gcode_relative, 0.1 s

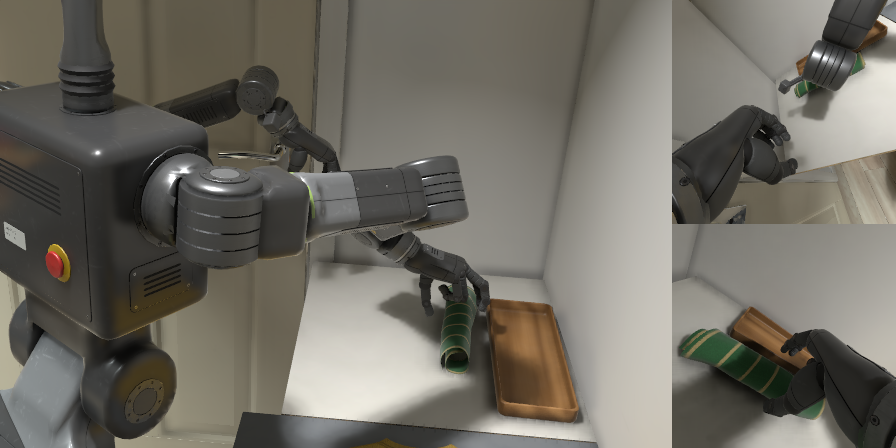R 583 -220 62, 16 -26 -95, 49 -82 31, 79, tips 15 0 125, 24 92 126, 6 97 125, -10 40 66, -22 39 60. L 506 66 214, 0 0 -100, -75 66 0, 29, tips 15 -25 124, 21 -68 125, 4 -68 125, -12 -69 122, -27 -71 109. Base. Camera -547 -852 818, 70 57 -43, 65 -76 5

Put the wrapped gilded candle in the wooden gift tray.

T1 G91 G1 X0.6 Y-1.2 Z-4.8 A0.0 B0.1 C-0.3 S72.5
T1 M100 (thumb) 0.1 2.4 0.1
T1 M100 (index) 0.0 -1.9 0.0
T1 M100 (middle) 0.0 -1.5 0.0
